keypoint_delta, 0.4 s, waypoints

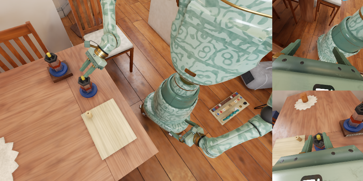R -232 628 440, -67 57 -48, -58 1 81, 34. L 300 843 220, -45 64 62, 81 0 59, 110. Base. Camera 1544, 5 88 48, 100 -5 0

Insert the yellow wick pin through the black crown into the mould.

R505415505523500468477500532 L500499500 B500500500
